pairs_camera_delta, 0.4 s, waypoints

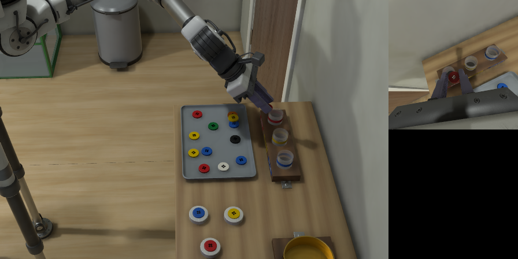R 185 -66 1296, 68 60 41, -21 70 -68, 26. Base. Camera 975, 0 -70 -72

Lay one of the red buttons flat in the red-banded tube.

position x=+28 y=-2 z=+18 rotation rx=+0.0 ry=-0.2 rz=-0.7 grip=-5
